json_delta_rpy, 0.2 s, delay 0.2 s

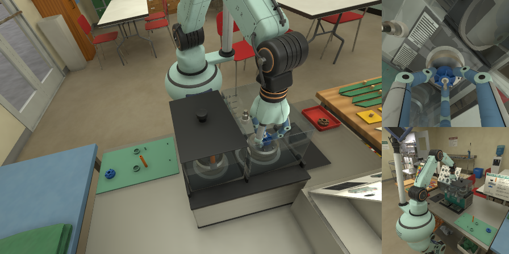R 540 97 977, 0 0 -100, 98 21 0, 37, tips 0 -28 146, 23 12 146, -23 13 146. Base. Camera 868 -132 1418, -71 5 -70, 21 97 -15

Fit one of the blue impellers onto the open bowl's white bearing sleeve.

{"arm": {"position": {"x": 0.1, "y": 0.0, "z": 3.1}, "grip": 0.16, "thumb": {"thumb_x": 0.0, "thumb_y": 1.0, "thumb_z": -0.2}, "index": {"index_x": -1.5, "index_y": -0.2, "index_z": -0.1}, "middle": {"middle_x": 0.9, "middle_y": -1.2, "middle_z": -0.1}}}
